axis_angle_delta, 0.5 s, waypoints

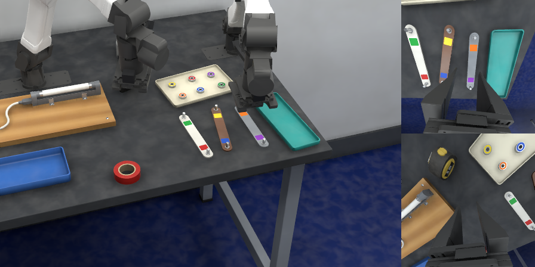R 267 -57 98, -20 9 -98, 44 90 -1, 35. L 411 184 78, -11 4 -99, 13 99 2, 47. Camera 1642 -401 1066, -73 28 -63, 33 94 3

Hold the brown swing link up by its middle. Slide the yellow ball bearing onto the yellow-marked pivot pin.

right position: -7.0 10.6 -4.1; rotation: 0.19 0.32 -0.93 15.7
left position: 0.5 -5.5 -2.0; rotation: 0.11 0.65 -0.76 3.6
